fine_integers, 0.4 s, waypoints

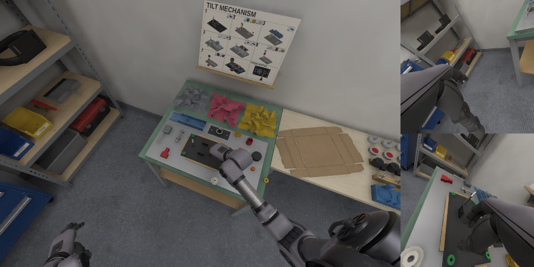R 437 -289 837, 5 0 -100, 99 9 5, 36, tips 15 21 125, 23 72 125, 5 72 125, -11 40 66, -27 37 59. L 456 339 889, 0 0 -100, -100 0 0, 96, tips 15 12 123, 26 -105 124, 5 -106 125, -16 -106 122, -40 -102 103. Base. Head -36 60. Camera 214 -39 1668, 41 -29 -87, -58 -81 0
43672,-28853,83737,20943,22922,585,3603,1508,2118,12452,2275,7223,12521,500,7218,12497,-1129,3997,6599,-2702,3747,5920,45570,33884,88885,22199,-22207,14,9600,1501,1198,12309,2592,-10543,12444,500,-10620,12530,-1612,-10635,12168,-3972,-10203,10318,0,0,0,-6200,10487

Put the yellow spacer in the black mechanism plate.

33944,-35733,83047,25718,17514,308,3588,1453,2122,12401,2230,7207,12491,500,7170,12538,-1134,3956,6630,-2734,3743,5887,45575,33864,88860,22215,-22210,4,9600,1500,1198,12309,2592,-10543,12444,500,-10620,12530,-1612,-10635,12168,-3972,-10203,10318,-5,-5,1,-6184,10490
